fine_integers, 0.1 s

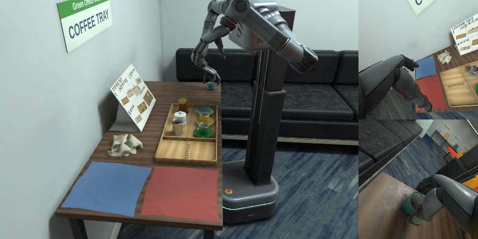R 138 -388 58, 0 0 -100, -89 45 0, 84, tips 16 -3 124, 28 97 125, 6 97 125, -13 40 66. L 416 440 511, 0 0 -100, -100 0 0, 96, tips 17 13 122, 29 -106 123, 6 -107 125, -18 -107 121. Base. Camera 759 1527 868, -17 -86 -49, -98 20 -2
13754,-38806,5801,-16496,26725,53,8377,1639,-344,12371,2816,9693,12482,560,9673,12496,-1311,4028,6639,41639,44040,51075,22209,-22213,-4,9600,1684,1263,12196,2906,-10597,12349,560,-10690,12459,-1799,-10702,12099,0,0,0

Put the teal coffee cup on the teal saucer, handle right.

13759,-38810,4259,-16489,26718,11,8433,1655,-400,12368,2861,9709,12480,560,9693,12495,-1315,4027,6649,41642,44073,51057,22210,-22214,-1,9600,1684,1263,12196,2906,-10597,12349,560,-10690,12459,-1799,-10703,12099,0,-3,-1
